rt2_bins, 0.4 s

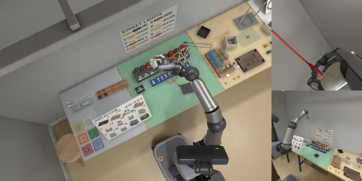R 595 -54 797, 99 8 7, -8 100 0, 0, tips 14 30 89, 16 47 91, 5 38 53, -9 35 47. Base. Camera 221 142 1687, 28 -4 -96, -44 -89 -9

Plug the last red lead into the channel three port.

0 131 129 127 128 128 128 255 129 128 128 128 128 128 128 128 128 128 129 128 128 129 128
